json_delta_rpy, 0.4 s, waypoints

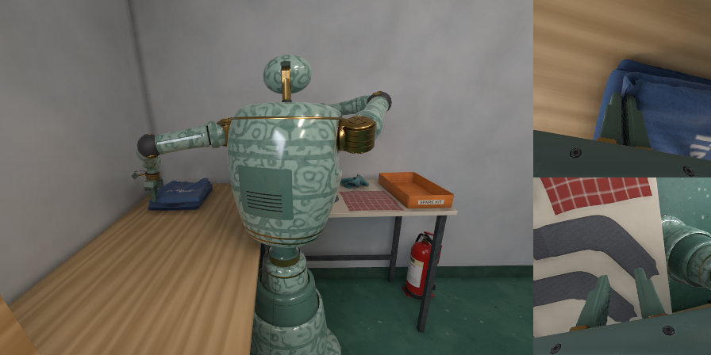R 459 -51 1058, -8 -11 -99, -92 -38 12, 30. L 62 742 865, 1 16 -99, 92 38 7, 4. Base. Camera -804 -314 1357, 86 40 -31, 41 -91 -4

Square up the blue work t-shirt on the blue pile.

{"right": {"position": {"x": 0.0, "y": 0.1, "z": 0.0}}, "left": {"position": {"x": -7.3, "y": -1.8, "z": -3.2}, "rotation": {"roll": -1.5, "pitch": 3.9, "yaw": 0.3}, "grip": 0.14}}
